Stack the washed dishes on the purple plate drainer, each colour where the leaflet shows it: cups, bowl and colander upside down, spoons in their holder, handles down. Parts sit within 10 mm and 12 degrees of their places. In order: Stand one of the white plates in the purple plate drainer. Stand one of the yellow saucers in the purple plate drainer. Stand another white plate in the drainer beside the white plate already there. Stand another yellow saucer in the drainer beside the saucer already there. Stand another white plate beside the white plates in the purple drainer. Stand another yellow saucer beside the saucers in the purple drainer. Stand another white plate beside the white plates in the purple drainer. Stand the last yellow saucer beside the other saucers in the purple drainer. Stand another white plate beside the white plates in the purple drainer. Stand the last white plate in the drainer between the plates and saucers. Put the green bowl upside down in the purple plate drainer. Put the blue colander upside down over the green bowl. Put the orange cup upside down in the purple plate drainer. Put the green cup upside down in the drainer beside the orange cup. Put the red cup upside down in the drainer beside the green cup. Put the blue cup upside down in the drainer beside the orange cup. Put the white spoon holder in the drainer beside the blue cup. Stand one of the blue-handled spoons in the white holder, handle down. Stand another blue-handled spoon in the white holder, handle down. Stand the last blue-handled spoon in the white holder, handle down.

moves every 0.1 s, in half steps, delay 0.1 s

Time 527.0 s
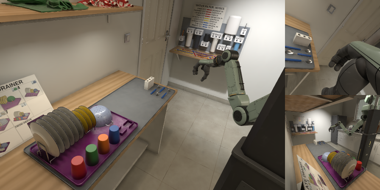C531 R614622527492598519462479590058t519518648i531594650m509595650r486549580e646628425

B494501469
R498500500 B495500474
B496500479
B497500483
R498500500 B498500488
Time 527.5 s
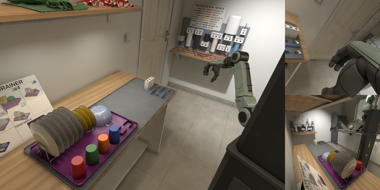C531 R630622526494598520472479594058t519518648i531594650m509595650r486549580e651628422

B499500493
B501500499
B504500505
B508500512
B513501519
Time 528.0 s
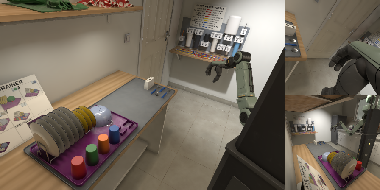C531 R633622526494598520474479594058t519518648i531594650m509595650r486549580e652628422

B517501525
R500500502 B521501529
B525501535
B529501541
R500502502 B532502545
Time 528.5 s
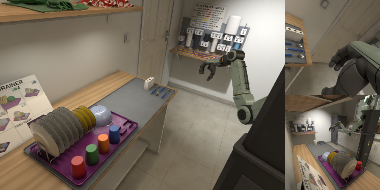C531 R622622531492598519464479591058t519518648i531594650m509595650r486549580e652628430

B535502551
B537502554
R500500500 B539502557
B541503561
B543503564
